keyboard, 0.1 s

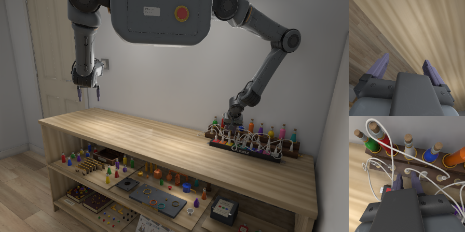R 331 398 1124, 8 84 54, 99 1 -16, 25. L -511 273 1264, 0 100 0, 98 0 21, 94. Base. Camera 479, 1 28 96, 100 -3 0

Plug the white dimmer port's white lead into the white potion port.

R> a6 r18 s11 k1 e2 j1
